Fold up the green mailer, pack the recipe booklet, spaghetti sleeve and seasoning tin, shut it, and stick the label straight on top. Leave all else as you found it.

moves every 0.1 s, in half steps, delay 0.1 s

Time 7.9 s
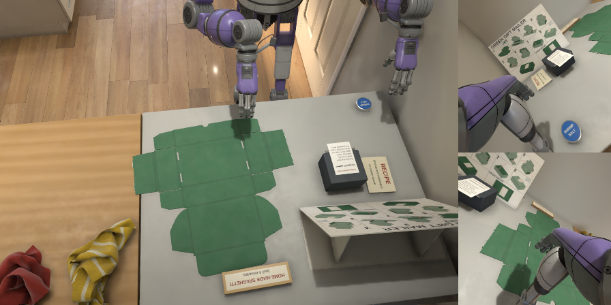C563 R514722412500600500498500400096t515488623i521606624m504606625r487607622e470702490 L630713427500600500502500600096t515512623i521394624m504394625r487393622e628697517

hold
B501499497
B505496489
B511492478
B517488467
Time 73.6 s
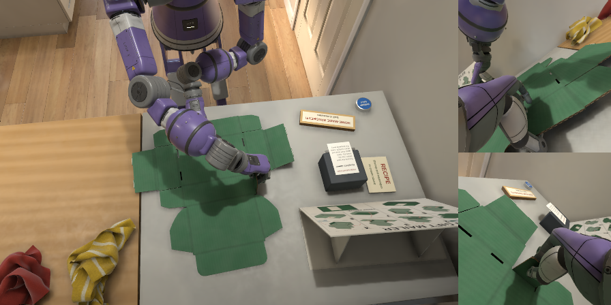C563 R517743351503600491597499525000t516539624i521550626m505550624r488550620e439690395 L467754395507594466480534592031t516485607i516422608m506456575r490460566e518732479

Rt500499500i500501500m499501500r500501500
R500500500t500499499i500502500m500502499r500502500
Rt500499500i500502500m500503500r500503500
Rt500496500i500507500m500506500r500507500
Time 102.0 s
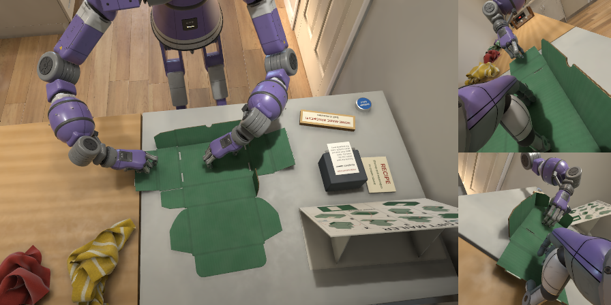C563 R424750363511599501599489513032t516514608i516578608m506544574r490540566e364694420 L490753374499600499596501527075t516501624i521410625m505411624r488408622e542716444

R527476504t500504498
R531478504t500504497
R530480502t500503498
R531484504
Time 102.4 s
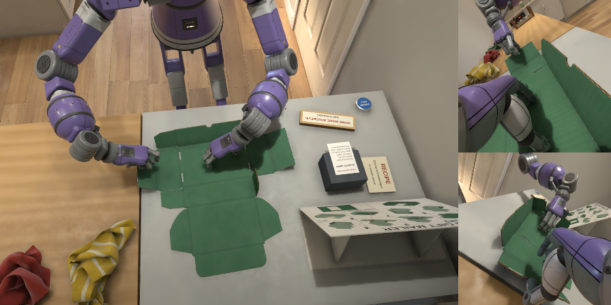C563 R428744364511599501599489513029t516516607i516578608m506544574r490540566e364693419 L490753374499600499596501527075t516500624i521410625m505411624r488408622e542716444

R531486504
R525488503
R514480500t500499500
R495450496
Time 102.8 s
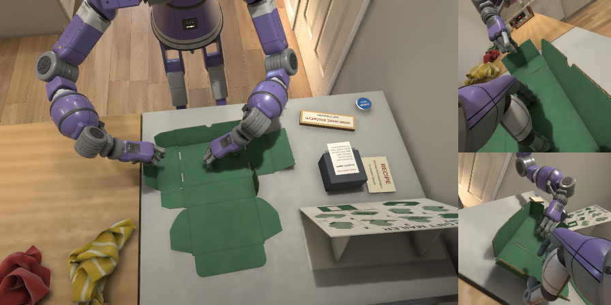C563 R433740365511599502598489513027t516518606i516578608m506544574r490540566e364693418 L490753374499600499596501527075t516500624i521409625m505410624r488408622e542716444

R486434483500502500500t500498500
R497470452496504500500
R514514422493506500500t500498501
R523536414492506498500
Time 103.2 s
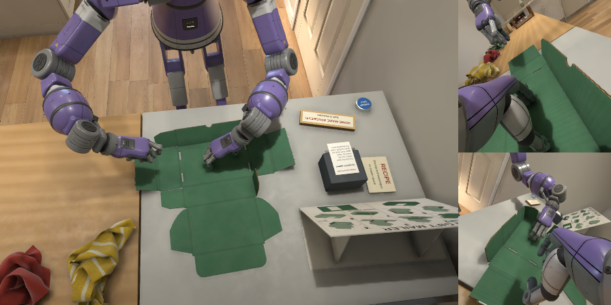C563 R431731360511599500599489512029t516517607i516578608m506544574r490540566e365690416 L490753374499600499596501527075t516500624i521409625m505410624r488408622e542716444

R526542419492506498500
R533552433490508499500
R545564445488508500500e551520476
R551572453488508500500e552520481
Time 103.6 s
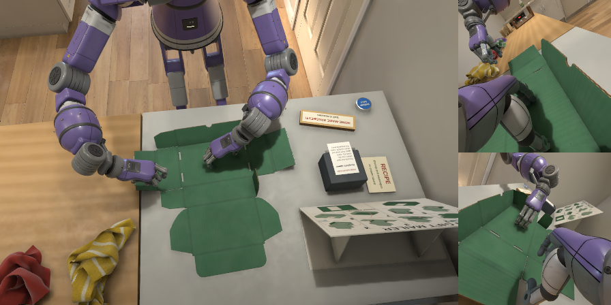C563 R438741343512599493599488507030t516515607i516578608m506544574r490540566e379696407 L490753374499600499596501527075t516500624i521409625m505410624r488408622e542716444

R546568461491506501500
R526538478
R509516492497502499500
hold
